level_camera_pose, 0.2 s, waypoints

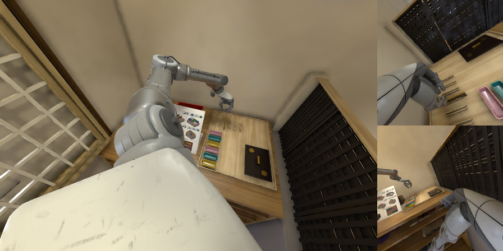R 152 639 -191, -37 52 77, 85 -14 50, 104, tips 9 -10 133, 25 112 135, 6 113 135, -11 113 131. L 254 592 674, 0 100 -1, -99 0 16, 14, tips 16 -35 134, 25 -66 135, 7 -65 136, -11 -43 69. Base. Head 64 48. Camera 764, 0 75 66, 100 0 0
R538660202463552577585486550104t500500500i500500500m500500500r500500500 L564648419500600499401500516014t500500500i500500500m500500500r500500500 B500500500 E500500

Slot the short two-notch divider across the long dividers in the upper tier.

L571652421500600500402500522014r500500503
